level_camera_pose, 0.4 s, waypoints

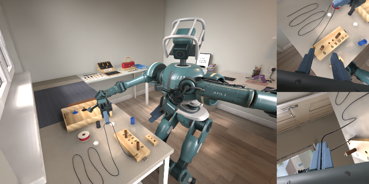R -178 429 614, 33 31 -89, -2 95 32, 0. L 54 353 533, -62 77 15, 23 -1 97, 38. Base. Camera 604, -1 39 92, 100 3 0
R455607403533531411498595532000 L514588383438577515523499597038 B500500500

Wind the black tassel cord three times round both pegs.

R457602401538510408499599510000
